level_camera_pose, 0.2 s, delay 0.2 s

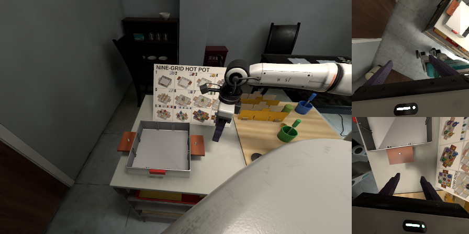R 171 454 375, -1 100 0, 33 1 94, 72. L -396 79 -73, 0 100 0, 82 0 57, 128. Base. Head -34 45. Camera 576, 0 70 71, 100 0 0
R543613344499600500533501594072 L401520232500600500582500557128 B500500500 E500500

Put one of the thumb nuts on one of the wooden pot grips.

R565609351499600500559500581050 E501500
